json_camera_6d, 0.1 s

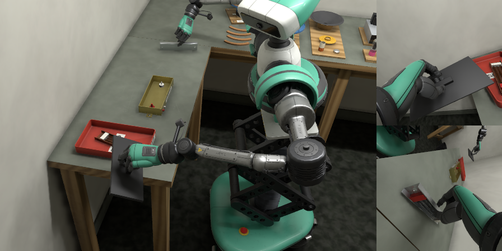R -47 -425 2003, -53 64 56, 4 68 -73, 0, tips 15 35 124, 17 57 126, 7 44 63, -10 42 57, -21 41 51. L -186 119 1233, -49 48 72, 87 30 39, 11, tips 15 -33 124, 23 -59 125, 6 -59 125, -10 -43 55, -22 -42 50. Base. Camera 1850, 3 -75 -66
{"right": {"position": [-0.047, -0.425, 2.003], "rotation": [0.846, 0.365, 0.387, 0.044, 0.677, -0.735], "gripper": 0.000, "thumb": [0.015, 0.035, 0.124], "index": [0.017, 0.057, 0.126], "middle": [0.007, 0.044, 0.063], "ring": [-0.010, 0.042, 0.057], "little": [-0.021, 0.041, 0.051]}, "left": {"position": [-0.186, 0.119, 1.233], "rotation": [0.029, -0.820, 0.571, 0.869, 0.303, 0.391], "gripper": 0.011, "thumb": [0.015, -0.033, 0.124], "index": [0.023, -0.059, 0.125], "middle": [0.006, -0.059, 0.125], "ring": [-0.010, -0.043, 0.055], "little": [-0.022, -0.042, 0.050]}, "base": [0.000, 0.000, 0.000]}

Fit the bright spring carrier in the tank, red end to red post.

{"right": {"position": [-0.046, -0.424, 1.998], "rotation": [0.845, 0.325, 0.424, 0.040, 0.752, -0.658], "gripper": 0.000, "thumb": [0.016, 0.049, 0.119], "index": [0.019, 0.042, 0.121], "middle": [0.007, 0.045, 0.063], "ring": [-0.011, 0.042, 0.056], "little": [-0.021, 0.041, 0.051]}, "left": {"position": [-0.185, 0.119, 1.232], "rotation": [0.030, -0.820, 0.571, 0.869, 0.304, 0.391], "gripper": 0.000, "thumb": [0.018, -0.051, 0.118], "index": [0.022, -0.049, 0.121], "middle": [0.006, -0.052, 0.122], "ring": [-0.011, -0.043, 0.055], "little": [-0.022, -0.042, 0.050]}, "base": [0.000, 0.000, 0.000]}
